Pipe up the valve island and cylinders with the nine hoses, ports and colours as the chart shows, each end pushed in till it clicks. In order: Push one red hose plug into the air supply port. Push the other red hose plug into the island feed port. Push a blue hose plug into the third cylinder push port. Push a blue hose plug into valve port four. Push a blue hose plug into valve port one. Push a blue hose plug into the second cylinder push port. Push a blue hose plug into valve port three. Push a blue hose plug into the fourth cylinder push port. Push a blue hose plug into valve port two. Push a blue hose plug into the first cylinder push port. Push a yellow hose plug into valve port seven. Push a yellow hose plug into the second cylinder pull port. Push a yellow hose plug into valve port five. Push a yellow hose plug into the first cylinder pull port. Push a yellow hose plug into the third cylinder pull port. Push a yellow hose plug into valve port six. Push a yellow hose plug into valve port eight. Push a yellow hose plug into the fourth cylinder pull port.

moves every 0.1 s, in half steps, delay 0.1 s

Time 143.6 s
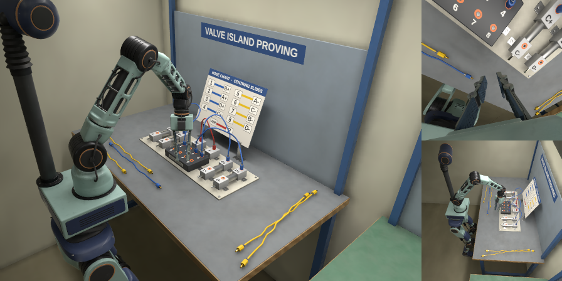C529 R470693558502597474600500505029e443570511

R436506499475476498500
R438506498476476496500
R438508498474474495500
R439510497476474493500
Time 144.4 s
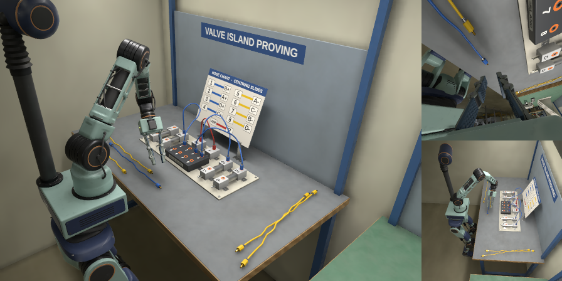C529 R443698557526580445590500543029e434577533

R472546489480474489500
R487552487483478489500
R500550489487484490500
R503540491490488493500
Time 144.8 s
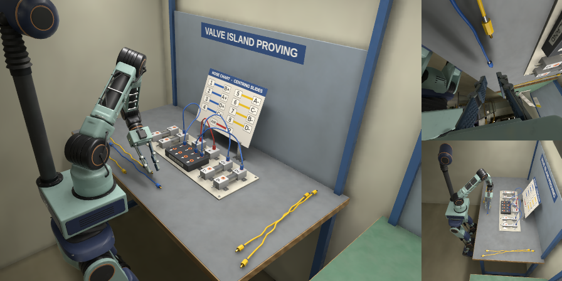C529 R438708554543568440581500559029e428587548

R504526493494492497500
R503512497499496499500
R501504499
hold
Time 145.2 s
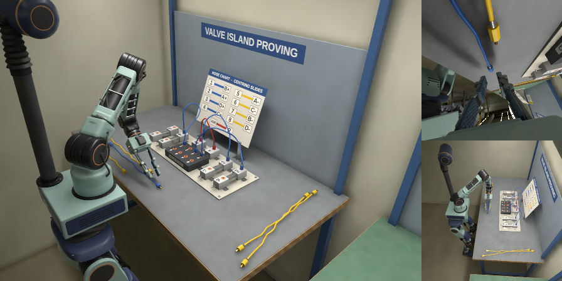C529 R439713553548564440578500563029e426593553

hold
R510522490501498501497e514510503
R518540481501496501500
R517540483
R510528487
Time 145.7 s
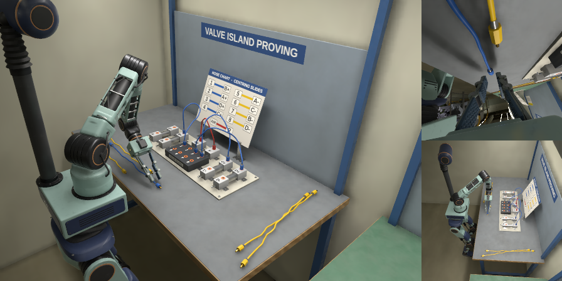C529 R441717551548565441577500564026e428596554

R506518491
R503510497
hold
hold
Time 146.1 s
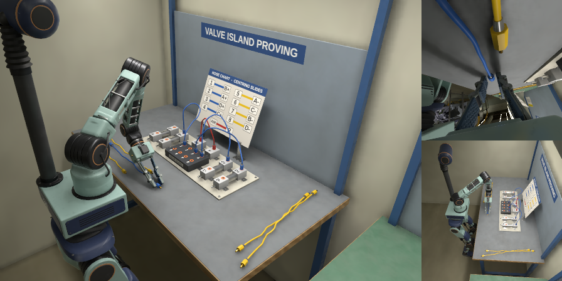C529 R442722549549565441577500564026e429598555

R500502500501500501473
hold
hold
hold
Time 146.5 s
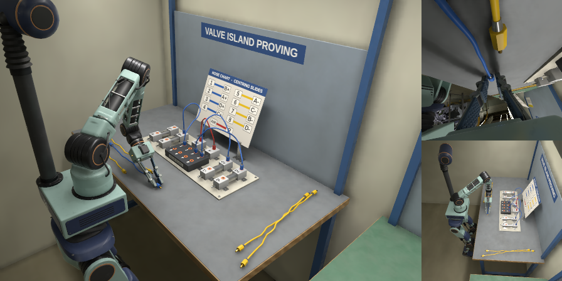C529 R442722549548565442577500564017e429598555

R500500500
hold
R500488500501502501500
R503464500506506506500
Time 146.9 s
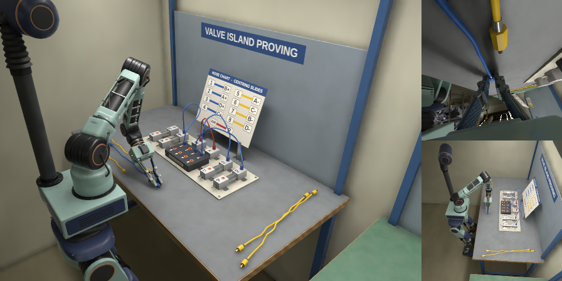C529 R442722549548565442577500564015e429598555

R507442504513514510500
R511430511519520512500
R516436521520524514500
R520450528521526515500
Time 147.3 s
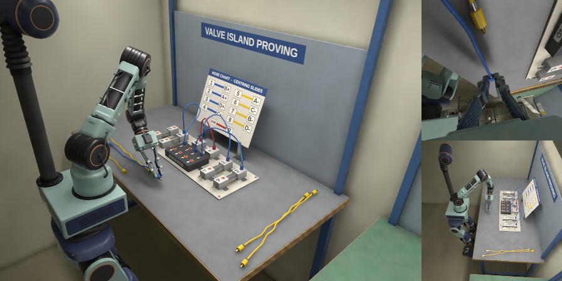C529 R444709551537575445584499555015e432585544

R522464535523524514500
R523474539524524512500
R523480539526524511500
R523482539527524510500
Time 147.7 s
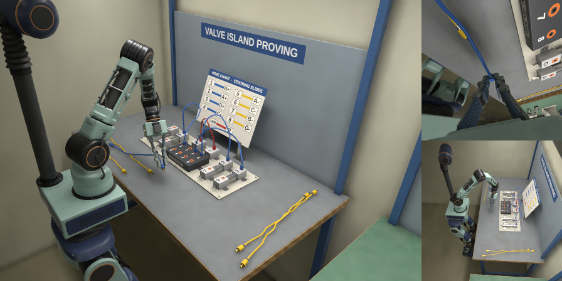C529 R449701559519587455592500538015e437577531

R523484539527524510500
R523486536527524507500e521488462
R523486539528526505500e516488463
R522488538528526505500
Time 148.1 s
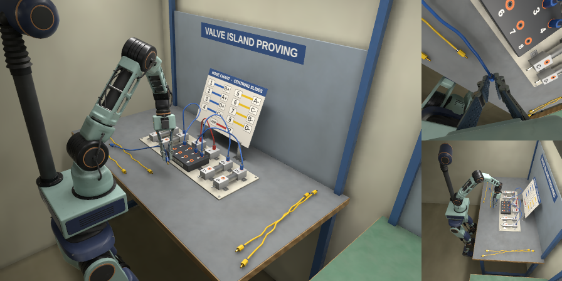C529 R454697568506596471598500520015e441573523

R522490538527522504500
R522492538528522502500
R520492536528524500500
R519492535528526500500
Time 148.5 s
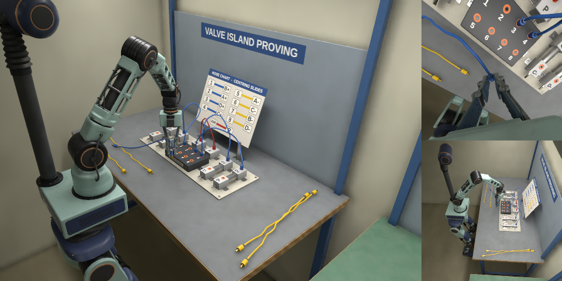C529 R459695576500600491600500502015e442571516

R517492537528524500500
R519494538528524497500
R517496537528524494500
R517496537528524494500
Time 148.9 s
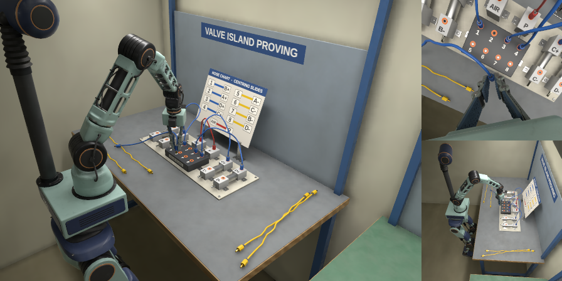C529 R463694584502599512599500483015e441568511

R516496538527524493500
R516496538527524493500
R515496539527524490500
R516498538525524488500
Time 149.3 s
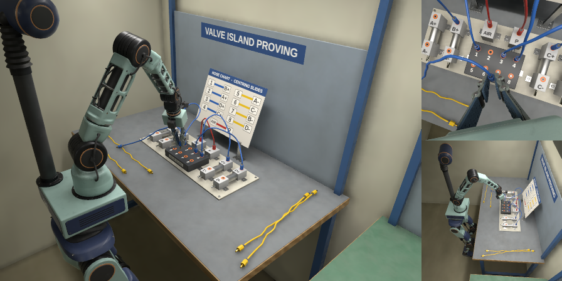C529 R467693593511594531594500465015e438566511

R515500537525524488500
R513500532521520490500
R512498531517518488500
R515504534517518488500
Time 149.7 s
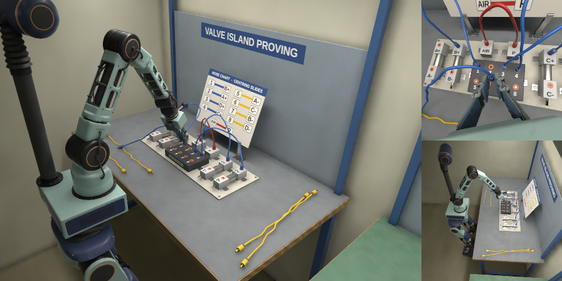C529 R470693600524587544587501450015e429565518

R517510537517518488500
R523514536515518487500
R522524529511512489500
R514536520508508491500
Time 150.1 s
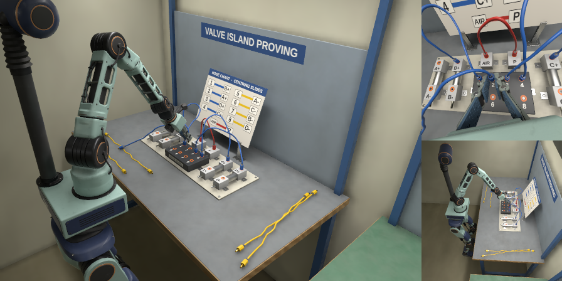C529 R473696608537579549580501440015e414569533

R509536508
R501524501
R500512497
R500506497
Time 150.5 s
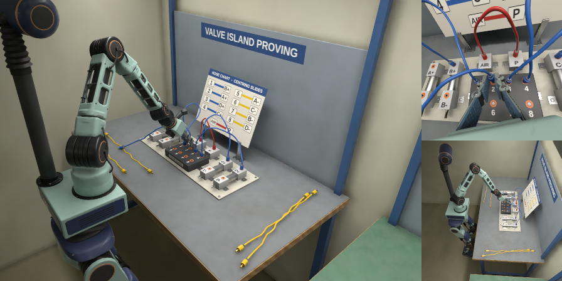C529 R475702610540576551578500438015e409576542

R500504500
hold
R500500500
hold
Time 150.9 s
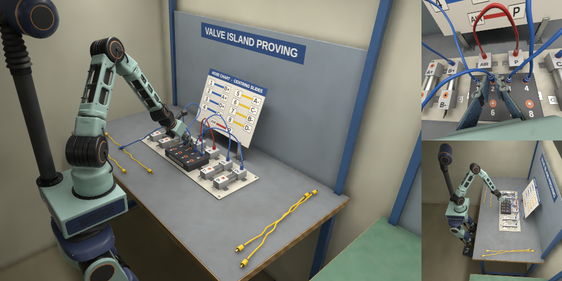C529 R475703610540577550578500438015e409576543

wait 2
R497508500503500500500
R496514501506500500500
R497514500504500499500
R499510499
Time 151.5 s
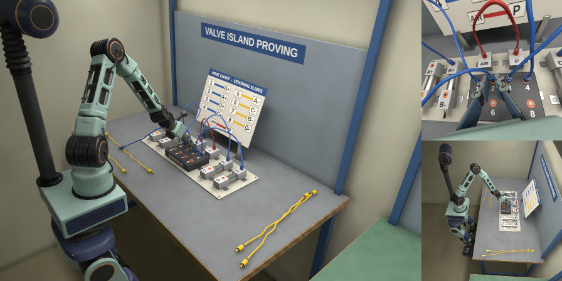C529 R475704610540575552578501438015e409577544

R499508499
R500510500
R500514500
R500516500499500501500
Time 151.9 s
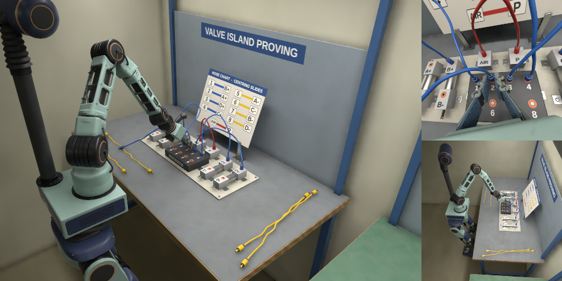C529 R474707610540575552578501438015e408579546

R500514500
hold
hold
hold
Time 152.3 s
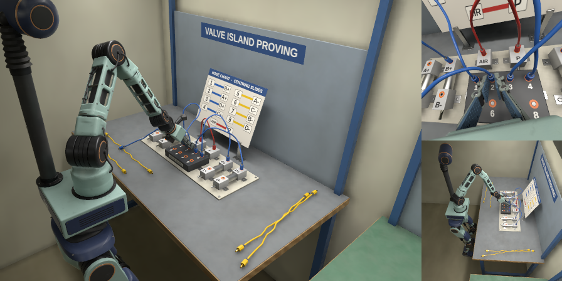C529 R474708610540575552578502438015e409580547

R499512499
R499520499497500503500
R499526499
R499532499
R499532499
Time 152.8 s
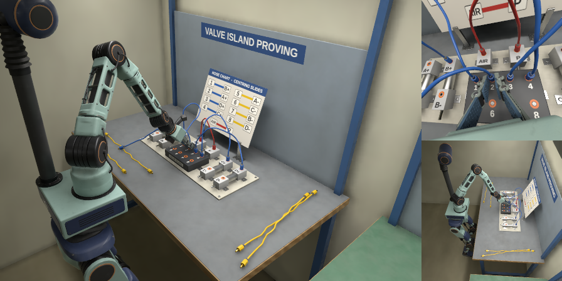C529 R474709610540575553578502437015e409581548

hold
R499522499494500503500
hold
R499520499
R499510499496500501500
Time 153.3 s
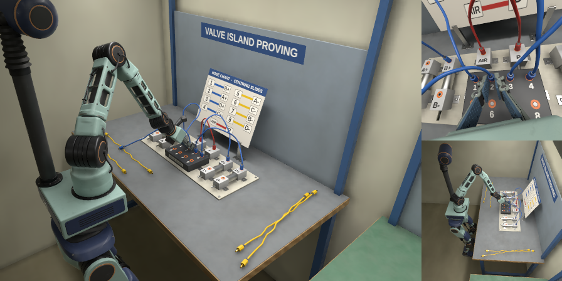C529 R474710610540575553578502438015e409582549

R499502499497500500500
R499498499
R499496499500500500500
hold
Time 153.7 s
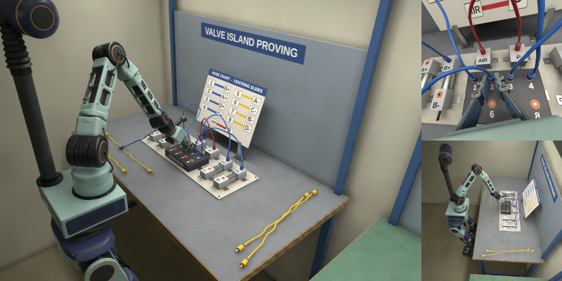C529 R474710610541575552578501438015e408582548

hold
R500496500500500500514
hold
hold
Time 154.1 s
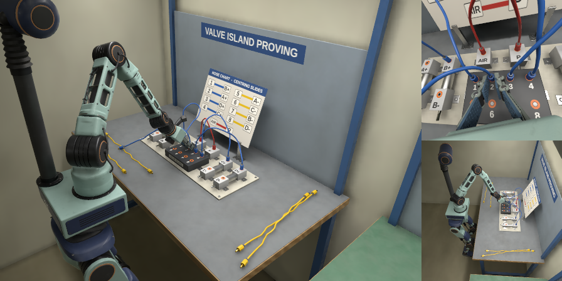C529 R474710610541575552578501438016e408582548

R499500499
R497498497
R493486490497502500500
R481472482494506503500
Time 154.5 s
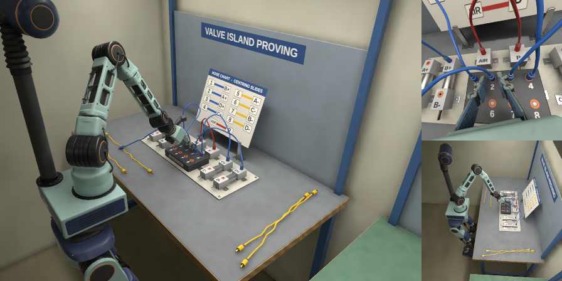C529 R474709610541575552578501438030e408581548

R460456478489512509500
R442448480485516513500
R432456492482522519500
R429474507480524520500
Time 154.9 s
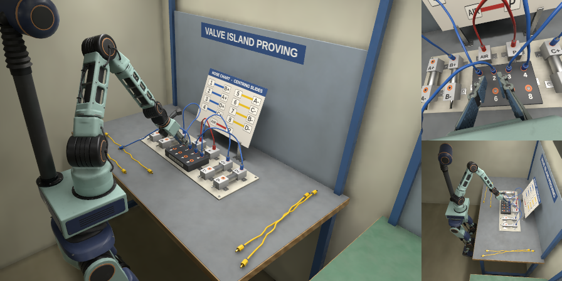C529 R466700605540581543573500432030e401572539

R430484518480524520500
R428488522481524523500
R427490524482524524500
R430492524485526524500
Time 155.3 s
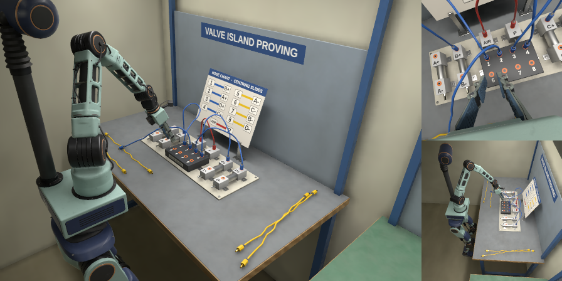C529 R451696608533591524559500419030e396570536

R428494525486524526500
R431494525488524527500
R435496524489524526500
R432498526490524527500
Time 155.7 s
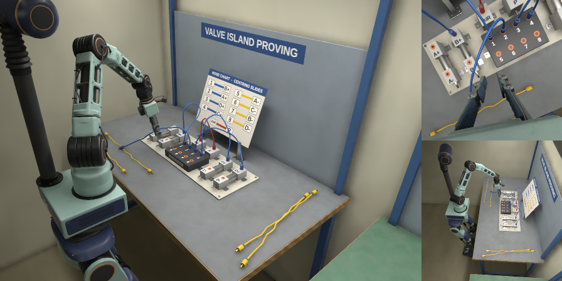C529 R435694613518598509543500410030e395574541

R434500525490524527500
R435500524492524528500
R437500522495524528500
R438502523495524528500
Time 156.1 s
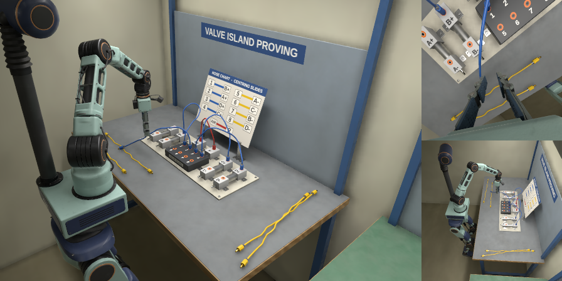C529 R420693619498600499525500403030e398579546

R437506522496522530500
R438508521498524528500
R441512518499524527500
R444518518500524528500
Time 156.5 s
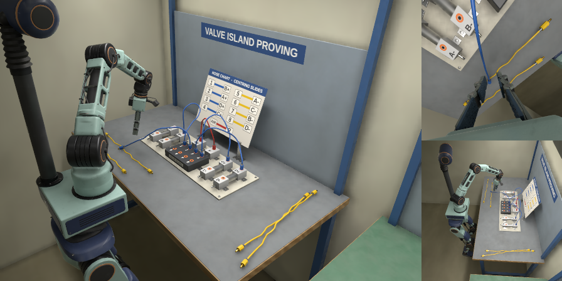C529 R406694623477597498506500400030e401583550

R451532516502524530500
R458546512503524528500
R470554507503520523500
R486550503504514515500
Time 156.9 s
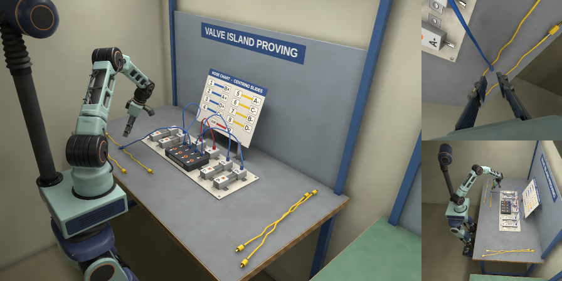C529 R395701627457590505488499401030e406588554

R493538499503508511500
R497522500503504506500
R499510501501502501500
hold
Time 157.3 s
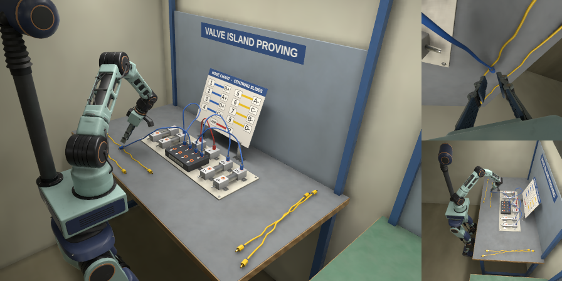C529 R392709627450586510481500402030e410591556

R501500499
hold
hold
hold
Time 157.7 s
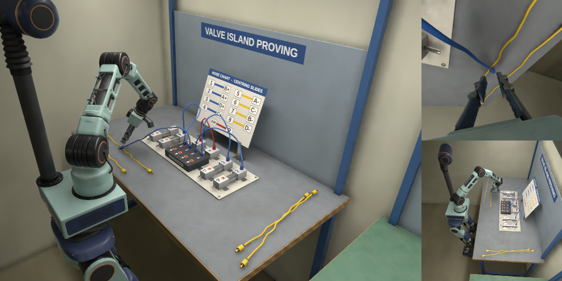C529 R392710627450586510480500402030e410591556

R489526500500488497497
R479548499499478496500
R480548500499484496500
R489532500
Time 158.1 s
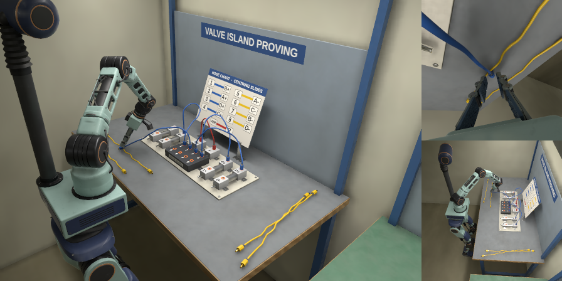C529 R390717627451587504490499400027e409596559

R494518500
R497510500
R499504501
hold
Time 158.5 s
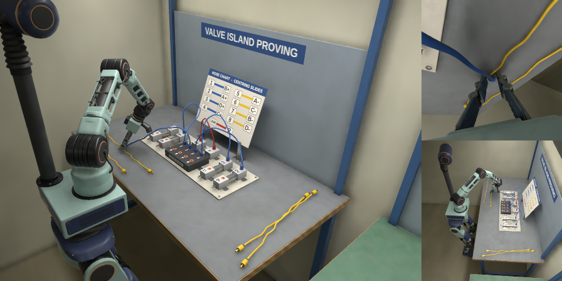C529 R389720627451587504491500400027e409599561

hold
hold
hold
R500500500500500500473
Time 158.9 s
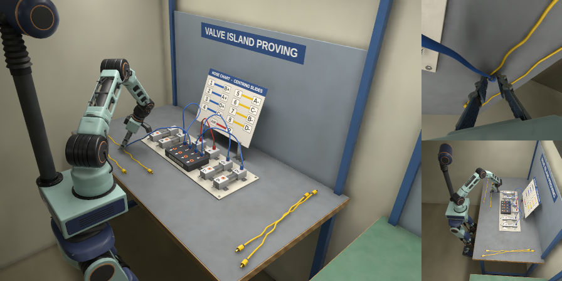C529 R388720627451587504491500400027e409599561

hold
hold
hold
hold
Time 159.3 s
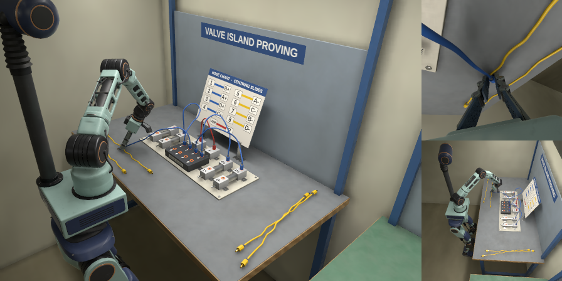C529 R388720627451587504491500400016e409599561

R499484499500498497500
R496462499498492490500e467476488
R492436500498488482500
R487414502498484476500
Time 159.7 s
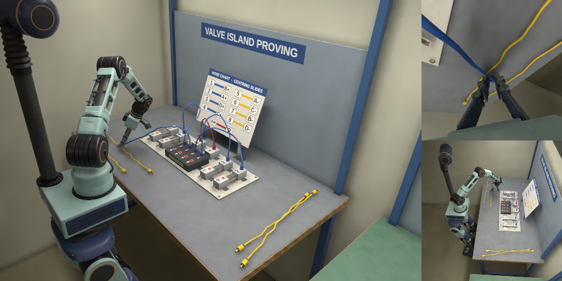C529 R388715627455589502495500400016e406596560

R492404503501480473500
R497408506501480470500
R507420513501480470500
R517432520502480472500
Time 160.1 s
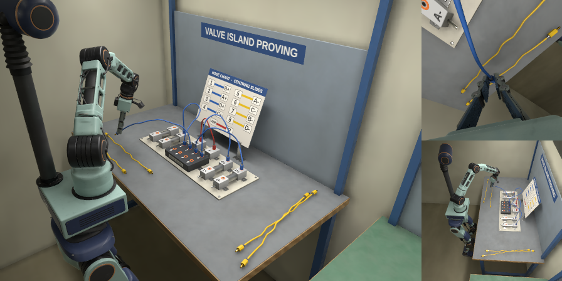C529 R387694628475597499509501400016e394586553

R532448528504480473500
R544462535505480472500
R556478540505482472500
R566486547508480472500
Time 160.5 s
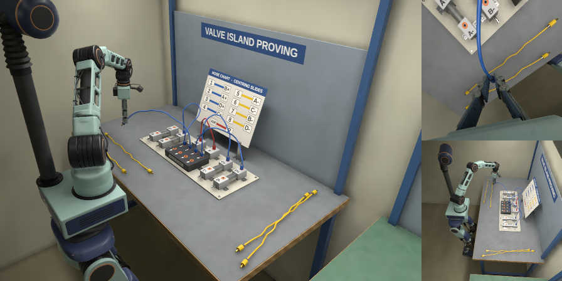C529 R395684635496600499524500403016e389586552

R571498550510480473500
R580504553511480472500
R584510557512480473500
R584514557514482474500
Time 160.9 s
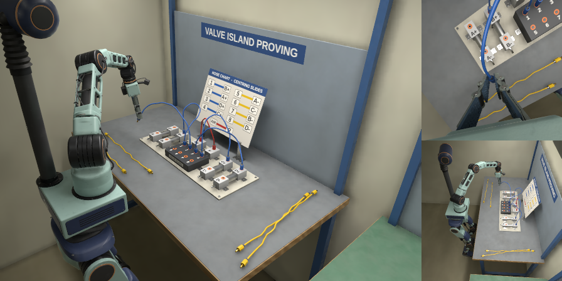C529 R411683646517598507539500408016e388592556

R586516555514482474500
R587518554514482474500
R584520554515482476500
R584522554517482477500
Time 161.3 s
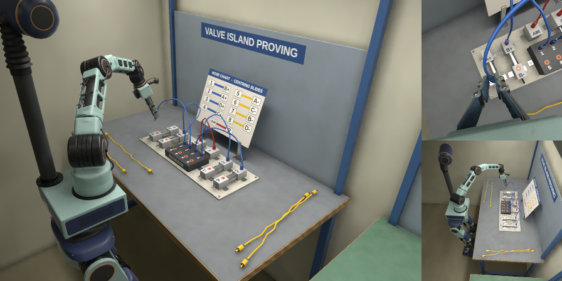C529 R430687658533592519551499414016e391599561

R584528554515482479500e512534517
R576538554517482480500e510540521
R557546542514486486500
R530548521508494491500
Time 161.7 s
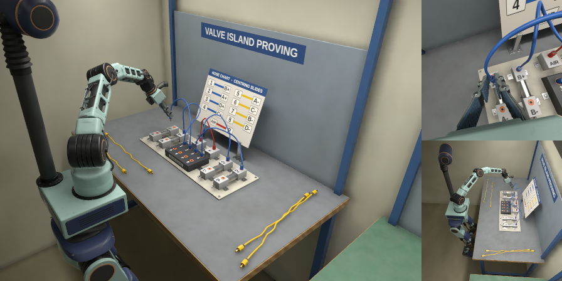C529 R447695670543584533562499421016e394607565

R510540507
R500528503
R500514500
R501506499
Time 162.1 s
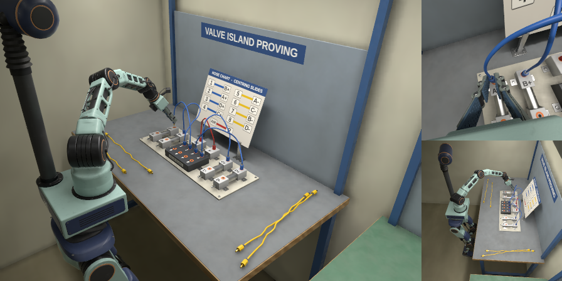C529 R450702672545582536563500422016e394613567

hold
hold
hold
R499500499508498497500
R499498496515498496500
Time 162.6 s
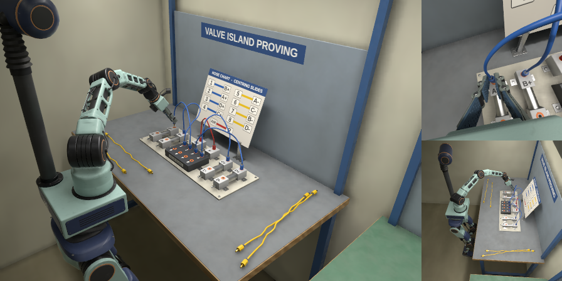C529 R450702671545582536563500422016e394613568

R497496494518500496500
R497498494518502496500
R500500497511502497500
R500498500504500499500
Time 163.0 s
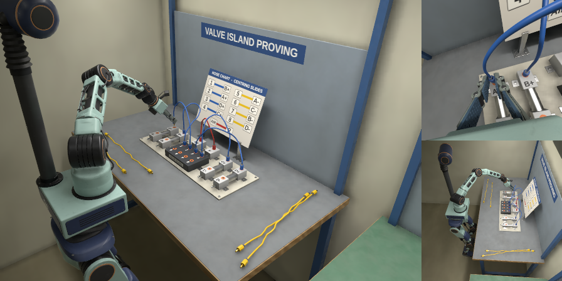C529 R449702670547575547564508423016e387609565

hold
hold
hold
R500506500
R501512499
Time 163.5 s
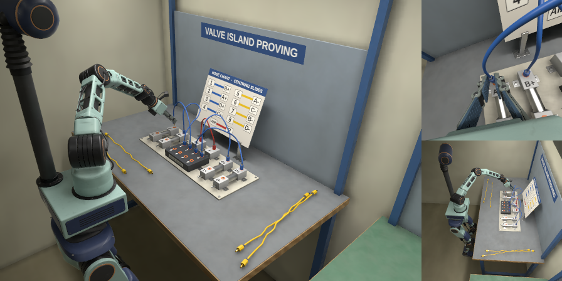C529 R449702670547574548564509423016e386608565

R500512500
R500510500
R500510500
R500512500
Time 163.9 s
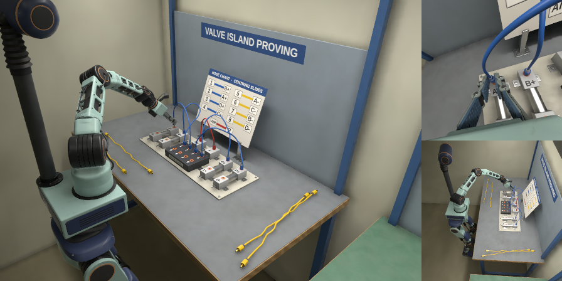C529 R449705670547574548564509423016e386610566

R500514500
R500514500499500501500
R500514500
hold
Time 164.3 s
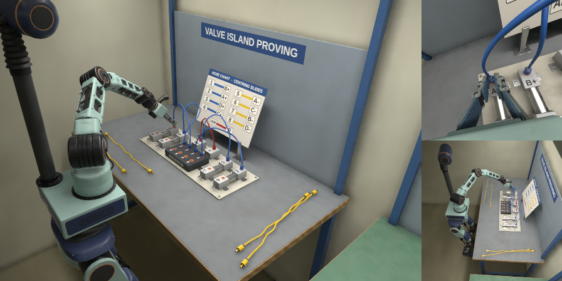C529 R449706670547574548564509423016e386611566

hold
R499518499
R499526499497500503500
R499528499
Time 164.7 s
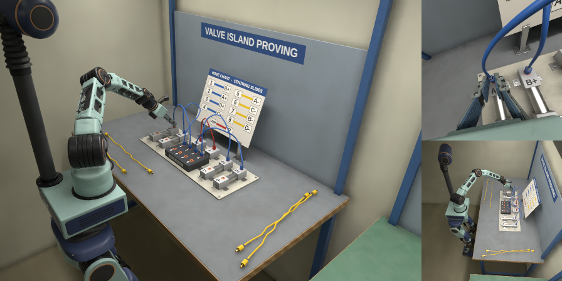C529 R449708670547574548564509423016e386612566

R499532499
R499532499
R499532499
hold
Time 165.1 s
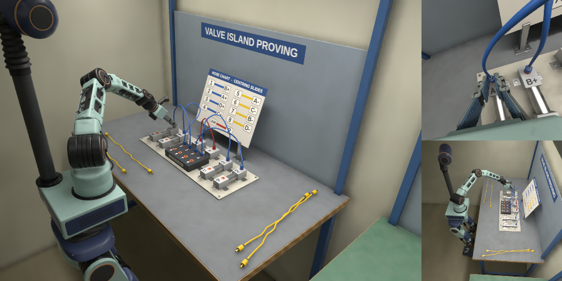C529 R450709670547574548563509423016e386613567

hold
hold
R499512499
R499502499499500501500
R499498499500500500500
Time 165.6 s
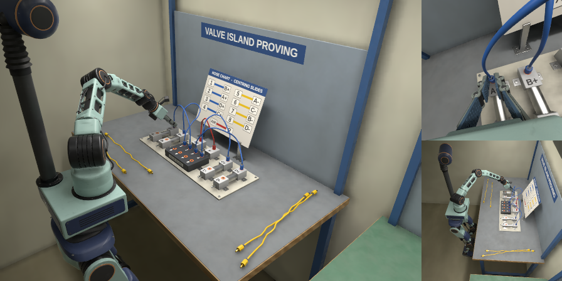C529 R450709670547574548564509423016e386613567

R499496499
hold
hold
R499496499500500500514
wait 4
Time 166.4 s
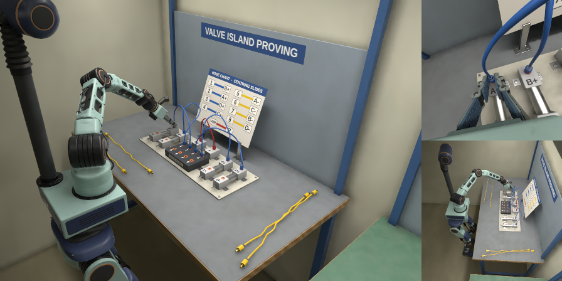C529 R450709670547574548564509423016e386613567

hold
hold
hold
R494492497494498497500
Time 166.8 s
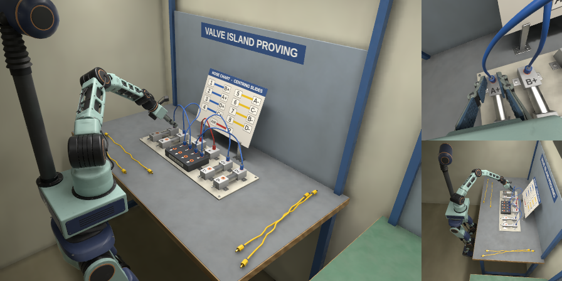C529 R449708670547574548564509423030e386612566

R487478490486496495500
R476464476482490496500
R467454457482482507500
R467456442482478516500
